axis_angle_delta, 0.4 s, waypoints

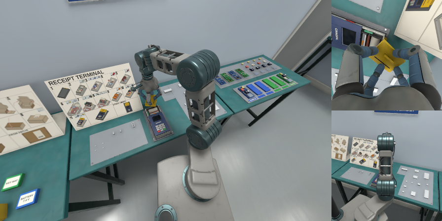R 518 220 92, -1 -1 -100, 99 -11 0, 67, tips 0 -43 157, 34 0 156, 0 43 158, -22 0 152. Base. Camera 13 158 637, 59 -4 -81, -6 -100 0

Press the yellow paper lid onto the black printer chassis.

position: -4.1 -0.8 0.0; rotation: -0.04 0.05 -1.00 30.6; gripper: 5.2; thumb: 0.0 1.2 -0.3; index: -1.2 0.0 -0.5; middle: 0.0 -2.0 -0.6; ring: 0.0 0.0 0.0
base: 0.0 0.0 0.0
